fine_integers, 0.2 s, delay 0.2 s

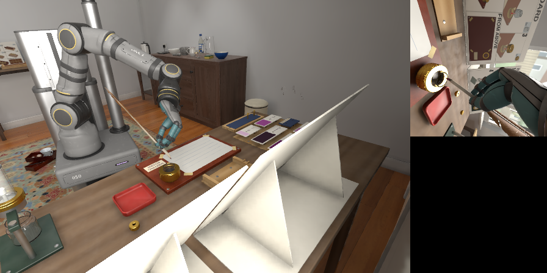R 454 195 869, 17 -71 -68, 97 23 0, 2, tips 12 33 104, 18 47 105, 4 47 105. Base. Camera 967 54 1144, -78 42 -45, 50 87 -5
45363,19498,86867,14990,18959,-6526,152,1247,3331,10405,1809,4738,10485,350,4747,10492,0,0,0

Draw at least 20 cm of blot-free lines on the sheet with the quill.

42859,29075,85225,14993,18940,-6554,0,1301,3741,10287,1784,4565,10435,359,4647,10445,8,6,0
